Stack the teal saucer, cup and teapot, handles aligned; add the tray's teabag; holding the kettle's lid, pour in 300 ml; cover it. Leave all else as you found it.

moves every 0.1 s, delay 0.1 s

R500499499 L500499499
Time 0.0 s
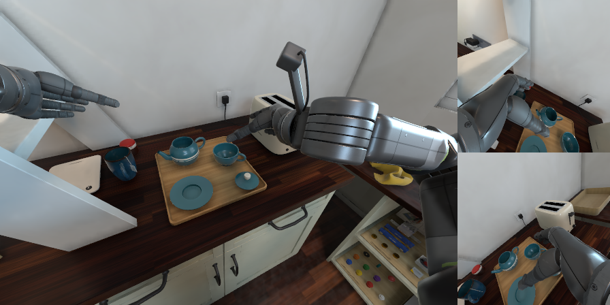C539 R508551338428555543553503585096t515488623i521606624m504606625r487607622l472604602e600553307 L430535335546555570586491450096t515512623i521394624m504394625r487393622l472396602e374555263 E488536

R500496499e497505502 L500496499e502501503
R500489498e491510505 L501488498e508503509
R500481498e486509506 L501480498e512500512
R501474499e484505506 L501474499e514495513
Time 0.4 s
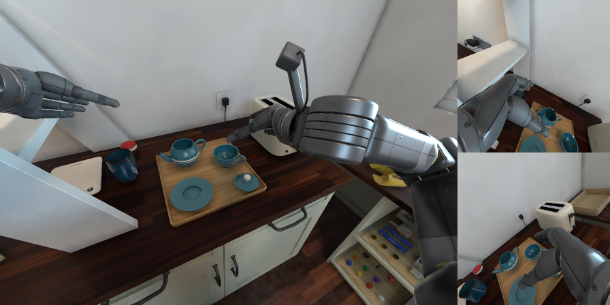C538 R507551338428555543553503585096t515488623i521606624m504606625r487607622l472604602e599558309 L430534336546554570586491450096t515512623i521394624m504394625r487393622l472396602e376559265 E488536

R501471499e481504507 L500471499e516492514
R500474500e482501505 L500475499e514492511
R499478500e484500503 L500478499e512491508
R499480500e484502502 L500480500e513493509
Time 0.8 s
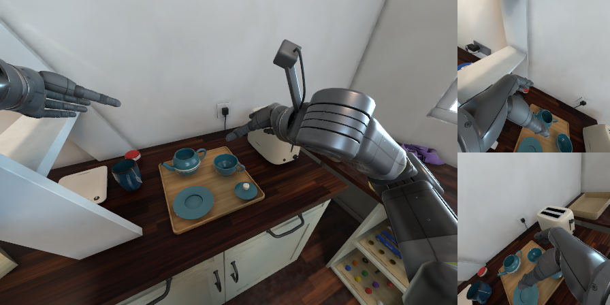C537 R507550341428555543553503585096t515488623i521606624m504606625r487607622l472604602e591569314 L429533338546555570586491450096t515512623i521394624m504394625r487393622l472396602e381565273 E488536

R500483499e482506501 L500483500e515497509
R500490499e482512500 L501490500e515503509
Re486512500 Le511506506
hold
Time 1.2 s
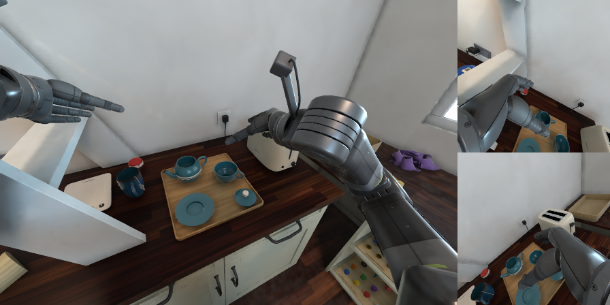C537 R507553342428555543553503585096t515488623i521606624m504606625r487607622l472604602e583579315 L429536340546555570586491450096t515512623i521394624m504394625r487393622l472396602e387572277 E488536

L500499498
R501498498
hold
E509502
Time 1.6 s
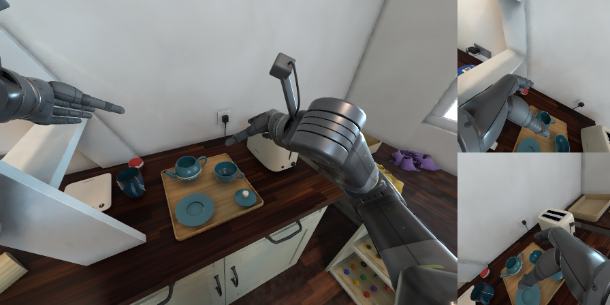C537 R507553342428555543553503585096t515488623i521606624m504606625r487607622l472604602e582581315 L429536340546555570586491450096t515512623i521394624m504394625r487393622l472396602e388573278 E488536

E524505
E536507
E533507
hold
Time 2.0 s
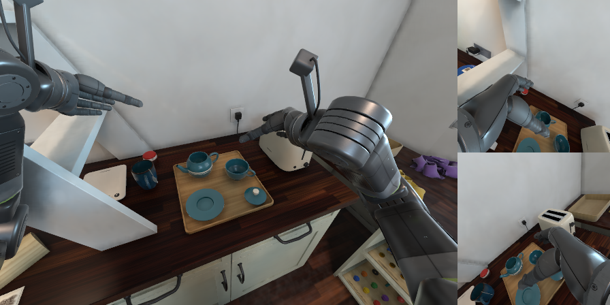C538 R518552341433555550561503579096t515488623i521606624m504606625r487607622l472604602e590580307 L440536346553555565581491442096t515512623i521394624m504394625r487393622l472396602e393573289 E493537

hold
hold
hold
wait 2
R501515514498501500500t500501500i500499500m500499500r500499500l500499500e512501492
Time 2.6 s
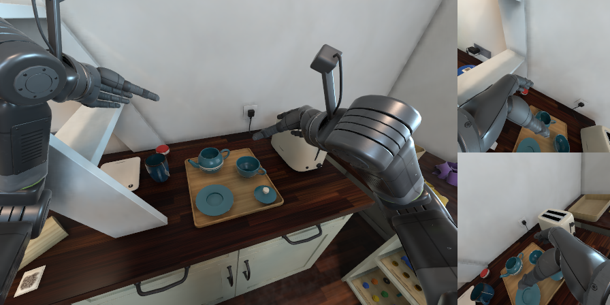C538 R524552340435555553565503576096t515488623i521606624m504606625r487607622l472604602e594580302 L446535349556555562578491438096t515512623i521394624m504394625r487393622l472396602e397572294 E496538

R502532530495501499500t500506501i500494501m500493500r500493500l500495503e517508486
R503541539493501499500t500511501i500489501m500488500r500488500l500492504e512515486
R503540538493501500500t500515501i500486501m500488500r500488500 L501498499
R503540538494502500500t500513500i500488500m500488500r500488500l501493503
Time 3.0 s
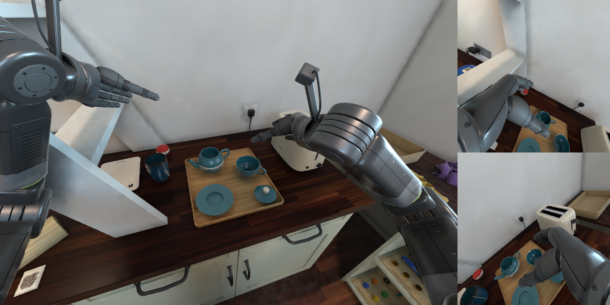C538 R524563350436559550565506575091t515494624i521599625m504600625r488600622l472600605e598583298 L446535349556555562578491438096t515512623i521394624m504394625r487393622l472396602e397572294 E496538

R503540538494502499500t500512500i500489500m500488500r500488500l501494503
R502541538494502499500t500513500i500489500m500488500r500488500l500490503
R502541538494502499500t500514500i500488500m500488500r500488500l500486502
R503541538493502499500t500512500i500488500m500488500r500488500
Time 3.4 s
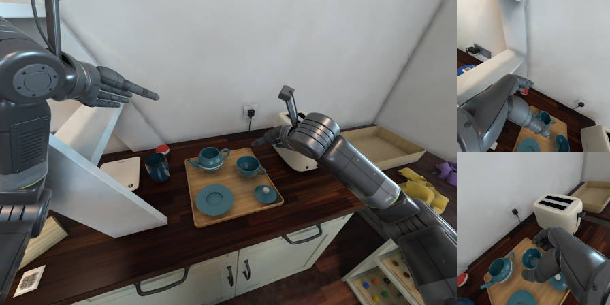C538 R525580366438564546567513573060t515510624i521584626m504585625r488585622l473591609e597589296 L446535349556555562578491438096t515512623i521394624m504394625r487393622l472396602e397572294 E496538

R503541538493502499500t500503500i500498500m500499500r500494500l500492499
R503541539494502500500t501514498i500493499m500496499r500495500l500495499
R502540538494502500500t500501500i500498500m500497500r500498500l500500499
R502540538494502499500t500506499i500494499m500496499l500497500
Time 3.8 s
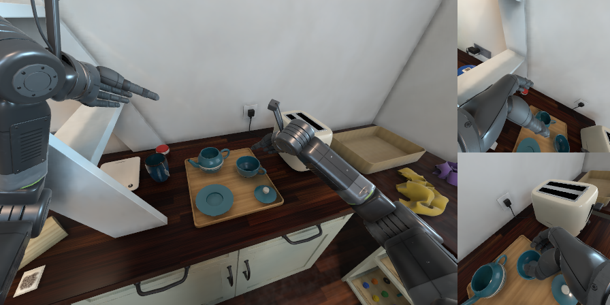C538 R527597382440568541569519570041t515521624i521575625m504577625r488574622l473577609e592593297 L446535349556555562578491438096t515512623i521394624m504394625r487393622l472396602e397572294 E496538

R502537536495502499500t501514496i500490498m500493499
R502524523497502499500t500497500i500501500m500499500
hold
R500499499500500500500
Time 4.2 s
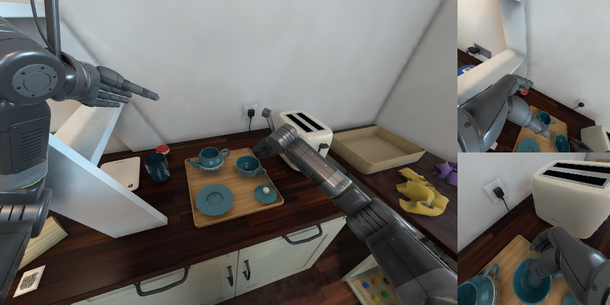C538 R528612396441572537571524567021t516533622i521566624m504570624r488573622l473575609e584595300 L446535349556555562578491438096t515512623i521394624m504394625r487393622l472396602e397572294 E496538

hold
hold
hold
hold
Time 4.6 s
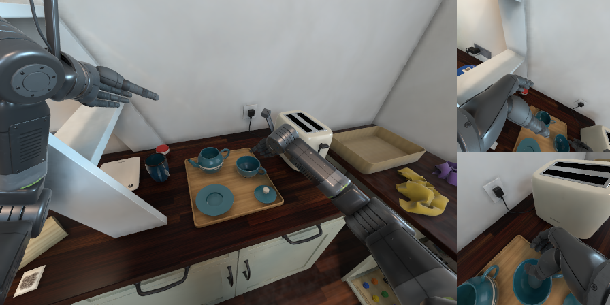C538 R528612396441572536571524567036t515522624i521572625m504572625r488573622l473574609e584595300 L446535349556555562578491438096t515512623i521394624m504394625r487393622l472396602e397572294 E496538

hold
R500498499
hold
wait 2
R500509499
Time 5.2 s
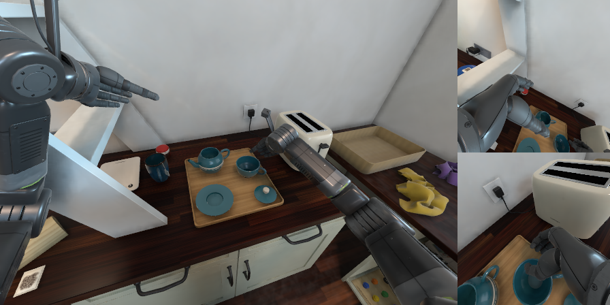C538 R527612396441572536571524567036t515522624i521572625m504572625r488573622l473574609e584595300 L446535349556555562578491438096t515512623i521394624m504394625r487393622l472396602e397572294 E496538

R501520499
R501526498
R501525499e500508495
R501525499e500507495
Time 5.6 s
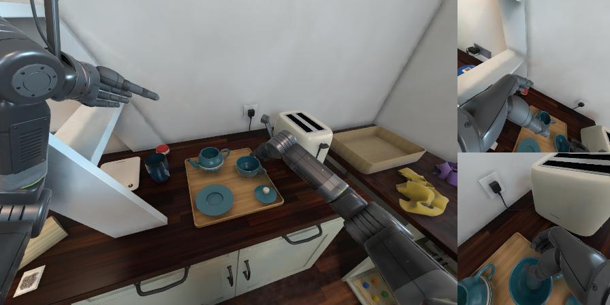C538 R528619396441572536571524567036t515522624i521572625m504572625r488573622l473574609e583598299 L446535349556555562578491438096t515512623i521394624m504394625r487393622l472396602e397572294 E496538

R502524499
R501515498
hold
R500500499
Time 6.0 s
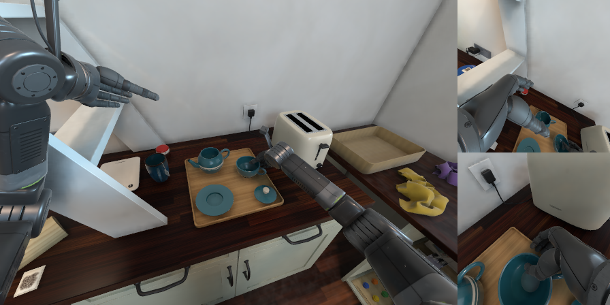C538 R528629396441572536571524567036t515522624i521572625m504572625r488572622l473574609e583601297 L446535349556555562578491438096t515512623i521394624m504394625r487393622l472396602e397572294 E496538

R500500499
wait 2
Rt500503500i500496500m500496500r500495500l500496500
hold
Rt500503500i500496500m500496500l500495500
Rt500503500i500496500m500496500r500495500l499500500
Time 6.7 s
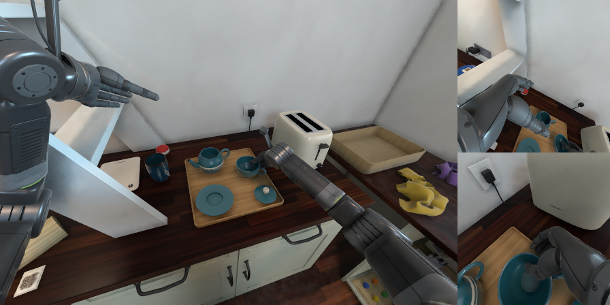C538 R528629396441572536571524567031t515523624i521570625m504569625r488569622l473572609e583601297 L446535349556555562578491438096t515512623i521394624m504394625r487393622l472396602e397572294 E496538

Ri500496500m500496500r500495500
Rt500503500i500496500m500496500r500495500l500501500
Rt500503500i500496500m500496500r500495500
Ri500496500m500496500r500495500
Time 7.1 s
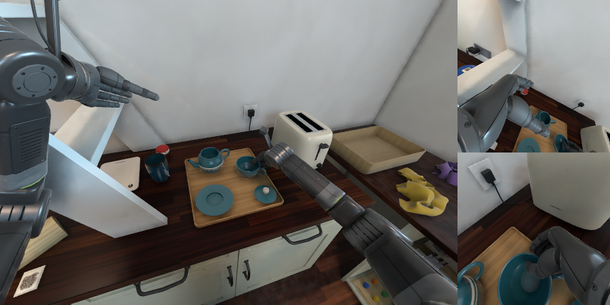C538 R528629396441572536571524567024t516526624i521565625m504565625r488563622l473573609e583601297 L446535349556555562578491438096t515512623i521394624m504394625r487393622l472396602e397572294 E496538

Rt499503500i500495500m500496500r500495500
Rt499503500i500495500m500495500r500495500
Rt500503500i500495500m500496500r500495500
Rt500503500i500495500m500495500r500495500
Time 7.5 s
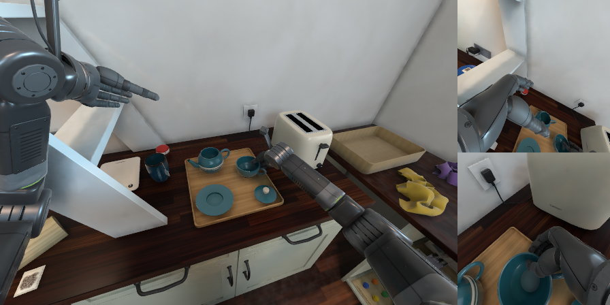C538 R528629396441572536571524567015t515530624i521560625m504560625r488557622l473573609e583601297 L446535349556555562578491438096t515512623i521394624m504394625r487393622l472396602e397572294 E496538

Rt500503500i500495500m500495500r500495500
Rt500503500i500495500m500495500
Rt500503500i500495500m500495500
Rt500503501
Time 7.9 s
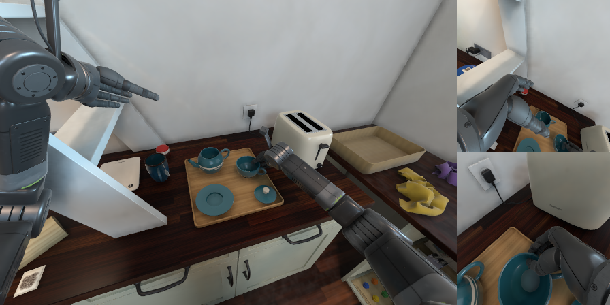C538 R528629396441572536571524567006t515533624i521554626m504554625r488551622l473573609e583601297 L446535349556555562578491438096t515512623i521394624m504394625r487393622l472396602e397572294 E496538

Rt500504501m500501500
Rt500504500
Rt500504499i500496499m500498499r500496500
Rt501509496i499492497m500495498
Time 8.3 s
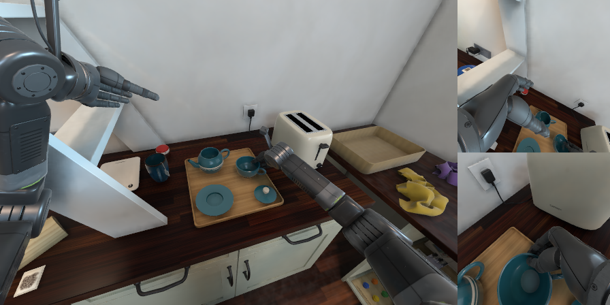C538 R528629396441572536571524567002t515536625i521552626m504553625r488551622l473573609e583601297 L446535349556555562578491438096t515512623i521394624m504394625r487393622l472396602e397572294 E496538

Rt502515494i499489496m500493498
Rt501514494i499491496m500496498r500498499
R499489499t501511496i499493497m500497499r500498499l499499500
R499473499t501512496
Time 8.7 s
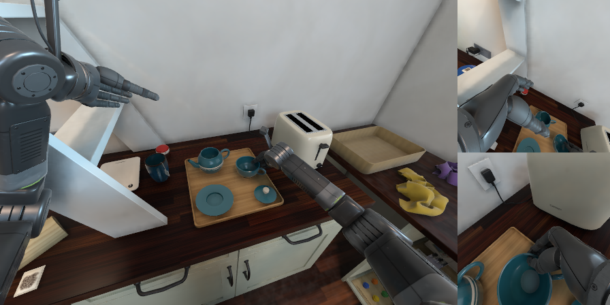C538 R528629396441572536571524567000t515537624i521550626m504551625r488548622l473573609e583601297 L446535349556555562578491438096t515512623i521394624m504394625r487393622l472396602e397572294 E496538

R493464495500496500500t502512496l499500500
R483470487500490500500t502514495i500493497m501496498l500499500
R474482480500484500500t502513496m501497498
R470492477500481501500t502514495m501496498r501497499e504497500
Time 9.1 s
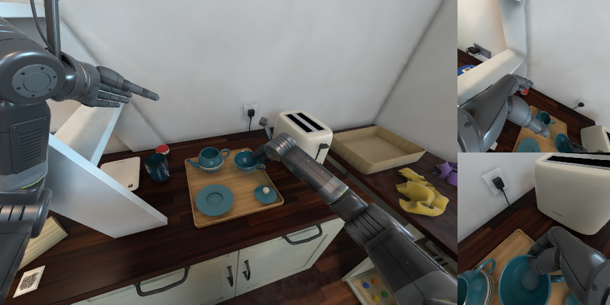C538 R524618393439572533566524571000t514536624i521550625m504551625r487548622l472572609e584598298 L446535349556555562578491438096t515512623i521394624m504394625r487393622l472396602e397572294 E496538

R468497477500480501500t503516495i499492497
R467499477500480500500t503517494r501496498l500499500
R467499477500480500500
R467499476500480500500t502516494i498491496m500495498
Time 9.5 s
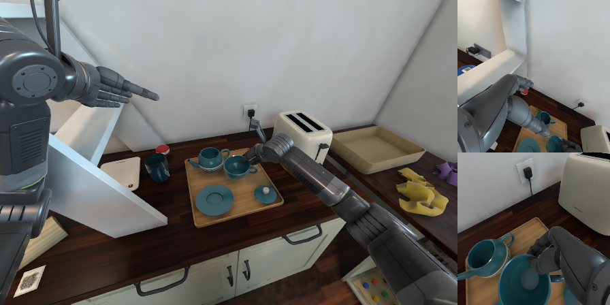C538 R511617384433572515545524586000t515537624i522550625m504551625r488548622l473571609e584597298 L446535349556555562578491438096t515512623i521394624m504394625r487393622l472396602e397572294 E496538

R468499477499480500500
R467498477499480501500
R467498477500480501500
R467499476500480500500
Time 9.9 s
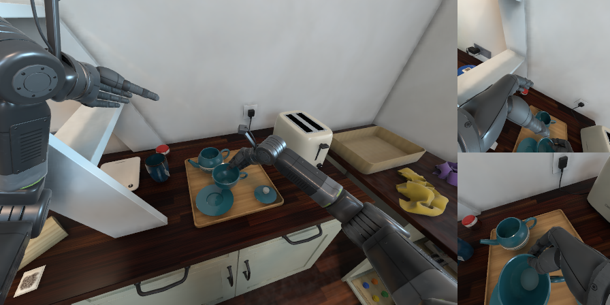C538 R497617374431572495518524595000t514537624i520550625m504551625r487547622l473571609e582598299 L446535349556555562578491438096t515512623i521394624m504394625r487393622l472396602e397572294 E496538

R470503479500482500500
R475509483499485500500e489500504
R484511488499490500500
R493506494500495500500
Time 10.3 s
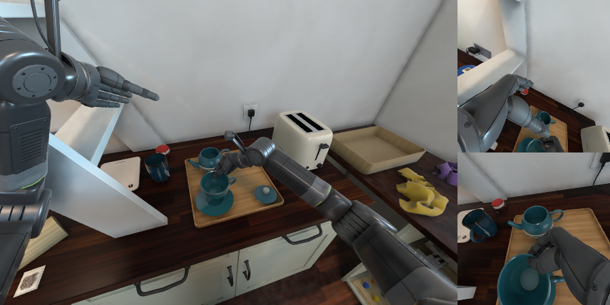C538 R485619365435572478493524597000t514537624i520550625m504551625r488547622l473571609e577598301 L446535349556555562578491438096t515512623i521394624m504394625r487393622l472396602e397572294 E496538

hold
hold
hold
hold
hold
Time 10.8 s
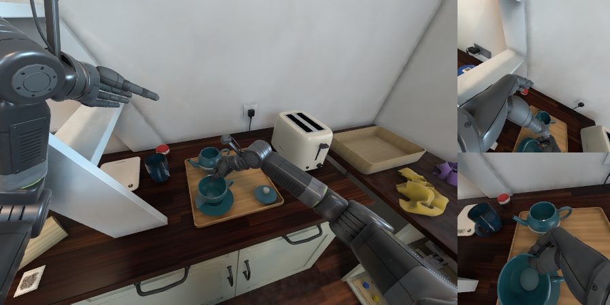C538 R483621363436572475489524597000t514537624i520550625m504551625r488547622l473571609e576598301 L446535349556555562578491438096t515512623i521394624m504394625r487393622l472396602e397572294 E496538

R502498498
hold
hold
hold
R501506500495496498500
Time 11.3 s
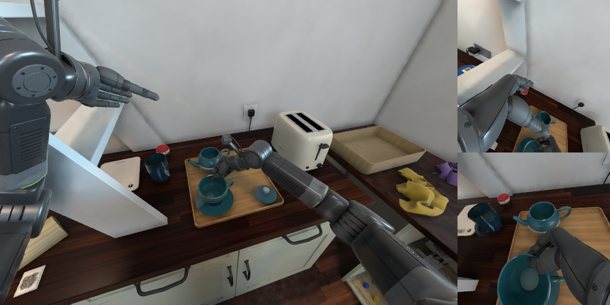C538 R483621363436572475489524597000t514537624i520550625m504551625r488547622l473571609e576598301 L446535349556555562578491438096t515512623i521394624m504394625r487393622l472396602e397572294 E496538

R500513501491493497500
R500516501493494498500
R500514500
R501508499
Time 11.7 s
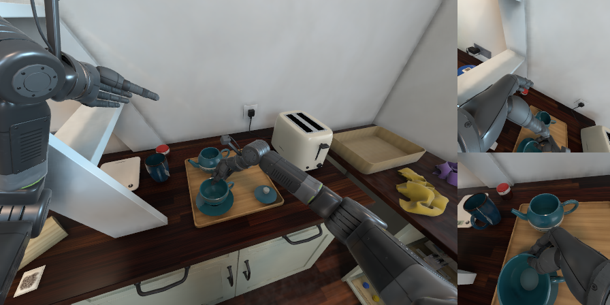C538 R483627363440572464483532593000t514537624i520550625m504551625r487547622l473571609e573597303 L446535349556555562578491438096t515512623i521394624m504394625r487393622l472396602e397572294 E496538

R501501498t503515495l500499500
R501500498
hold
Rt502511496i500493497m500496498r500498499
